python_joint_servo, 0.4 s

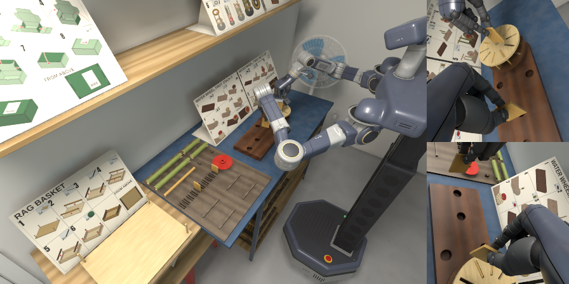R joints 32 78 -67 96 75 -77 6, 500 -37 244, -1 0 -100, 61 80 0, 0, tips 15 38 125, 16 54 126, 6 44 69, -10 41 61, -21 40 55. L joints 52 83 -72 91 105 -78 -37, 485 154 239, 0 1 -100, -26 97 0, 0, tips 15 -39 124, 16 -55 126, 7 -44 69, -10 -41 62, -21 -40 55. Torso joints 629. Base. Camera 80 1098 990, 46 -58 -67, -79 -61 -2
right.servo_j([0.556, 1.357, -1.167, 1.676, 1.315, -1.347, 0.109])
right.gripper.move(0.000)
right.move_thumb(0.015, 0.038, 0.125)
right.move_index(0.016, 0.054, 0.126)
right.move_middle(0.006, 0.044, 0.069)
right.move_ring(-0.010, 0.041, 0.061)
right.move_little(-0.021, 0.040, 0.055)
left.servo_j([0.908, 1.443, -1.264, 1.587, 1.828, -1.358, -0.650])
left.gripper.move(0.000)
left.move_thumb(0.015, -0.039, 0.124)
left.move_index(0.016, -0.055, 0.126)
left.move_middle(0.007, -0.044, 0.069)
left.move_ring(-0.010, -0.041, 0.062)
left.move_little(-0.021, -0.040, 0.055)
torso.move(0.629)
base.move(0.000, 0.000, 0.000)

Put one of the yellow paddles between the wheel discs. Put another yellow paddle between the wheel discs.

right.servo_j([0.551, 1.359, -1.168, 1.675, 1.313, -1.347, 0.114])
right.move_thumb(0.016, 0.044, 0.123)
right.move_index(0.017, 0.047, 0.124)
right.move_little(-0.021, 0.040, 0.056)
left.servo_j([0.912, 1.441, -1.263, 1.586, 1.830, -1.359, -0.656])
left.move_thumb(0.015, -0.045, 0.124)
left.move_index(0.017, -0.051, 0.124)
base.move(0.000, -0.041, 0.000)
